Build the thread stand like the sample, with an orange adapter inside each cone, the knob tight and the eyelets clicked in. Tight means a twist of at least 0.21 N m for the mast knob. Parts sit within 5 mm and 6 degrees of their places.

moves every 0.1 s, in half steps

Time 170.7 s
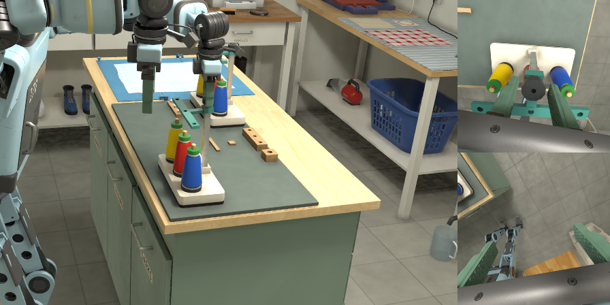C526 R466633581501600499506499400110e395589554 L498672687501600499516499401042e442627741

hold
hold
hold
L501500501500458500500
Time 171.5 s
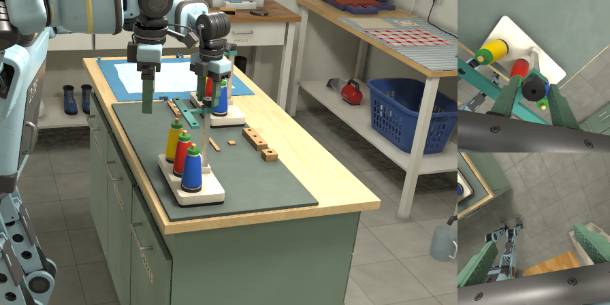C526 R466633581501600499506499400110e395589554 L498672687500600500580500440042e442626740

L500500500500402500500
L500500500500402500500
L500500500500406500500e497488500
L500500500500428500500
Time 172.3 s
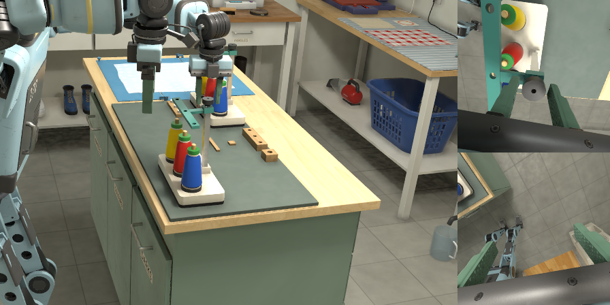C526 R466633581501600499506499400110e395589554 L498672687500600500598500519042e442624740

L500500500500500500460
L500500500500500500460
L500500500500500500465
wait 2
L500502500
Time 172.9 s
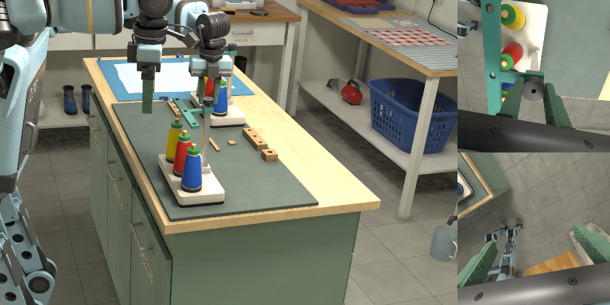C526 R466633581501600499506499400110e395589554 L498672687500600500598500519029e442624740

L500504500500508500500
L500506500500544500500
L500506500500584500500
L500506500500602500500
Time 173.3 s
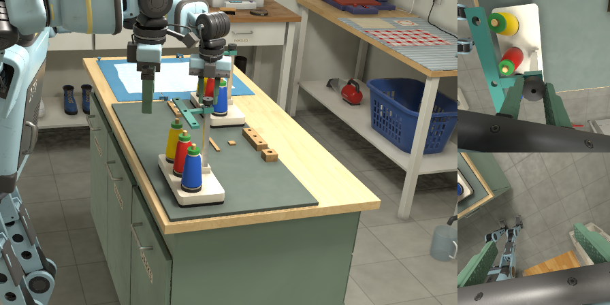C526 R466633581501600499506499400110e395589554 L498672687501600500599499488029e442624740

L500504500499606501500
L499504499499608501500
L500504497499608501500
L500504497499608501500
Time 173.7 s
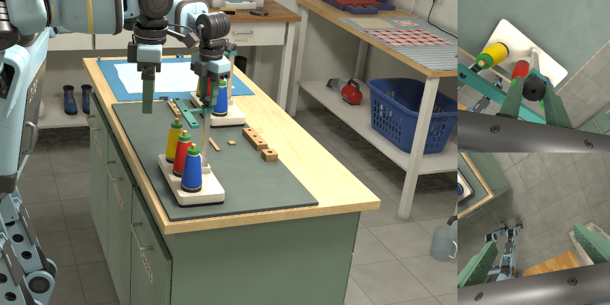C526 R466633581501600499506499400110e395589554 L498672687501600500569500428029e442625740

L499504499499608501500
L499504499499608501500
L499504499499608501500
L497504497499606501500
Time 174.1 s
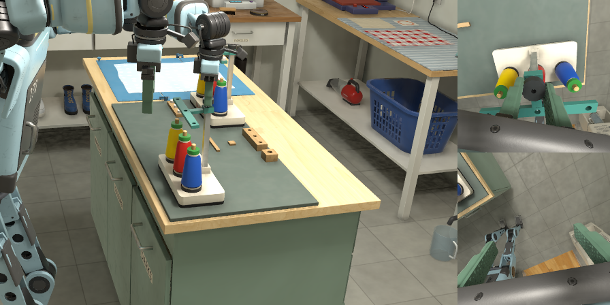C526 R466633581501600499506499400110e395589554 L499672687501600501487501401029e442626740

L497504497499608501500
L499504499497608503500
L499504499499608504500
L499504499500608503500
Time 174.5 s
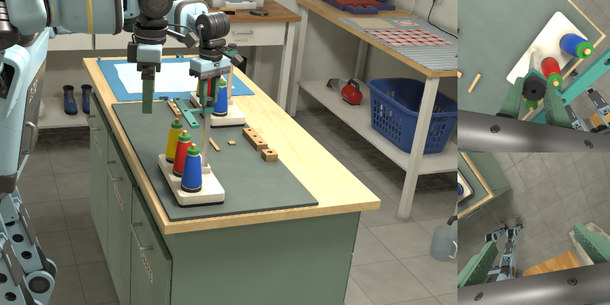C526 R466633581501600499506499400110e395589554 L499672687501600500427501432029e442627740

L497504497499608501500
L497502500499606504500
L499502499500606503500
L497502497500608503500
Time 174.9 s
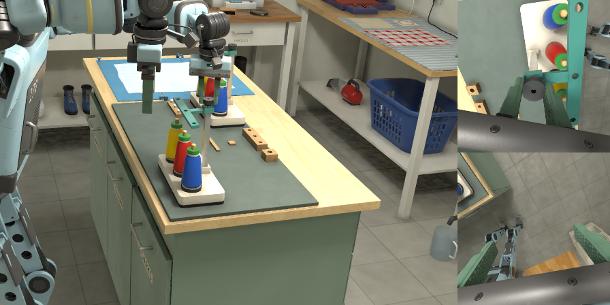C526 R466633581501600499506499400110e395589554 L499672687502600500400501504029e443628740

L497502500500608503500
L497502500500606503500
L497502500500606503500
L497502500500606503500
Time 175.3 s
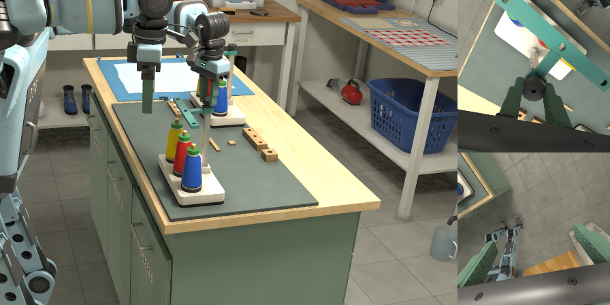C526 R466633581501600499506499400110e395589554 L498673687502600500441501581029e443628740

L499502499500604503500
L499502499500604503500
L497502500500606503500
L497502500500606503500
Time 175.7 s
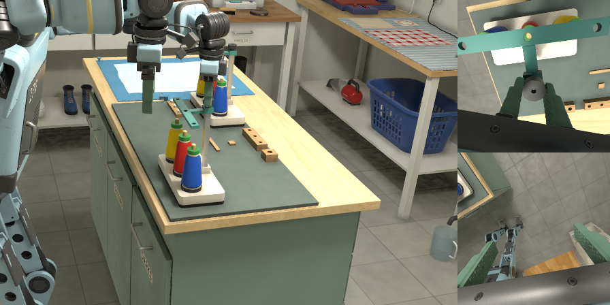C526 R466633581501600499506499400110e395589554 L498673687502600500516500599029e443629740

L497502500500598503500
L499500499500562503500
L499500499500524503500
hold
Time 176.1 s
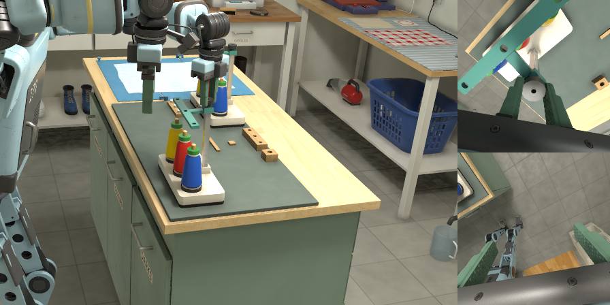C526 R466633581501600499506499400110e395589554 L498673687501600500559500581029e443629740

hold
L497500500500500503513
hold
hold
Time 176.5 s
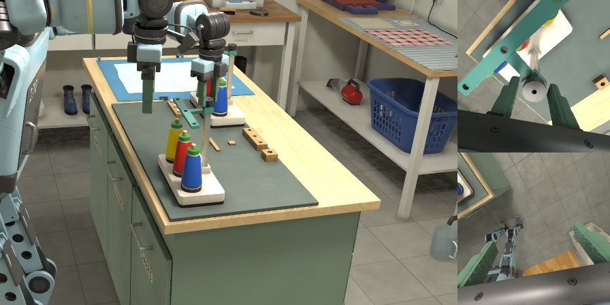C526 R466633581501600499506499400110e395589554 L498673687501600500560500580041e443629740

hold
L501502501500492500500
L501502501500454500500
L500500500500412500500
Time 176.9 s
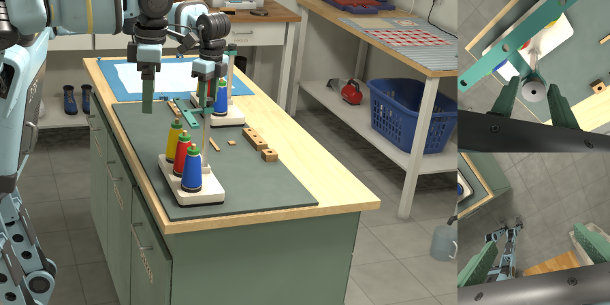C526 R466633581501600499506499400110e395589554 L498673687500600500548500588042e443629740

L500500500500392500500
L500500500500390500500
L500500500500390500500
L500500500500390500500
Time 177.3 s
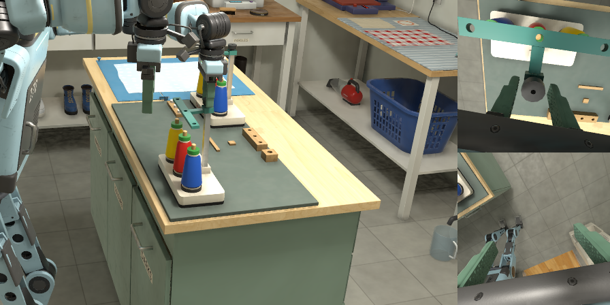C526 R466633581501600499506499400110e395589554 L498673687500600500469500595042e443629740

L500500500500390500500
L500500500500390500500
L500500500500390500500
L500500500500390500500
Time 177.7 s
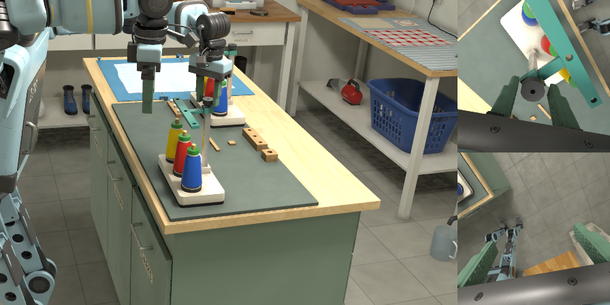C526 R466633581501600499506499400110e395589554 L498673687500600499409500542042e443629740

L500500500500390500500
L500500500500388500500
L500500500500388500500
L500500500500390500500
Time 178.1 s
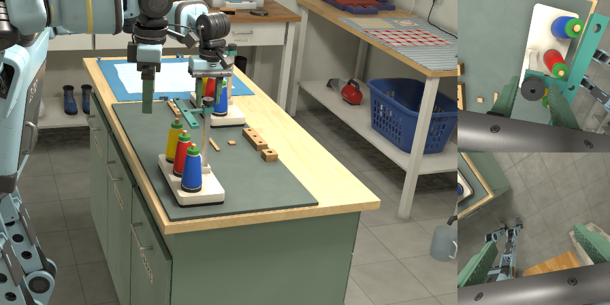C526 R466633581501600499506499400110e395589554 L498673687500600499408500461042e443628740

L500500500500390500500
L500500500500390500500
L500500500500390500500e499490499
L500500500500390500500
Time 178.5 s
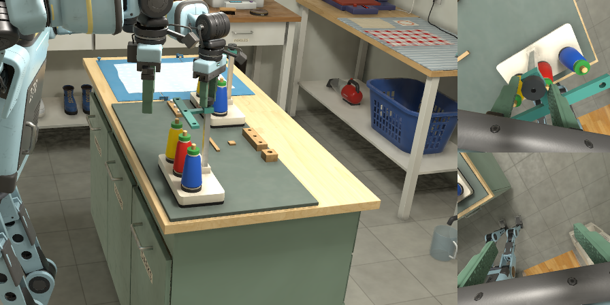C526 R466633581501600499506499400110e395589554 L498673687501600499466500406042e442627740

L500500500500390500500
L500502500500388500500
L500500500500388500500
L500498500500390500500
